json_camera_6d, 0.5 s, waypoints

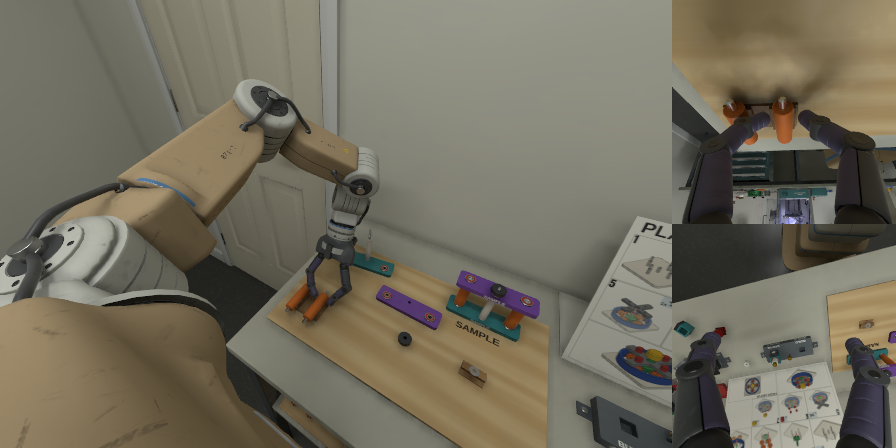R 388 218 111, 0 78 62, -67 -46 58, 126, tips 0 -74 146, 0 74 147. L -30 165 613, -25 94 25, 84 34 -42, 28, tips 0 23 146, 0 -22 146. Base. Head 48 39. Camera 548, 0 -78 -63
{"right": {"position": [0.388, 0.218, 0.111], "rotation": [-0.745, 0.416, -0.521, -0.667, -0.465, 0.583], "gripper": 0.126, "thumb": [0.000, -0.074, 0.146], "index": [0.000, 0.074, 0.147]}, "left": {"position": [-0.030, 0.165, 0.613], "rotation": [0.476, -0.101, 0.874, 0.843, 0.336, -0.420], "gripper": 0.028, "thumb": [0.000, 0.023, 0.146], "index": [0.000, -0.022, 0.146]}, "base": [0.000, 0.000, 0.000], "head": [0.841, 0.673]}

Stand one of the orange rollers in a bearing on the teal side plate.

{"right": {"position": [0.388, 0.218, 0.111], "rotation": [-0.745, 0.417, -0.520, -0.667, -0.465, 0.583], "gripper": 0.126, "thumb": [0.000, -0.074, 0.146], "index": [0.000, 0.074, 0.147]}, "left": {"position": [-0.030, 0.169, 0.618], "rotation": [0.477, -0.103, 0.873, 0.843, 0.336, -0.421], "gripper": 0.027, "thumb": [0.000, 0.021, 0.146], "index": [0.000, -0.020, 0.146]}, "base": [0.000, 0.000, 0.000], "head": [0.841, 0.673]}
